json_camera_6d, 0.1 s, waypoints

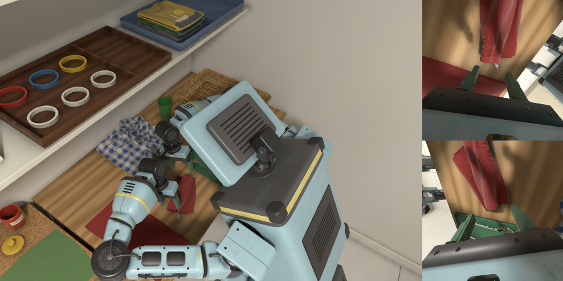R -124 117 1203, 19 72 67, -93 -9 36, 80. L -159 242 1098, 18 71 68, 94 7 -33, 58. Base. Camera 1867, 7 -67 -74
{"right": {"position": [-0.124, 0.117, 1.203], "rotation": [-0.316, 0.691, -0.650, -0.929, -0.087, 0.359], "gripper": 0.080}, "left": {"position": [-0.159, 0.242, 1.098], "rotation": [0.282, -0.699, 0.657, 0.942, 0.072, -0.328], "gripper": 0.058}, "base": [0.000, 0.000, 0.000]}

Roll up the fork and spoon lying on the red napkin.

{"right": {"position": [-0.123, 0.117, 1.203], "rotation": [-0.321, 0.690, -0.649, -0.929, -0.096, 0.357], "gripper": 0.080}, "left": {"position": [-0.150, 0.272, 1.082], "rotation": [0.319, -0.688, 0.651, 0.932, 0.105, -0.346], "gripper": 0.053}, "base": [0.000, 0.000, 0.000]}
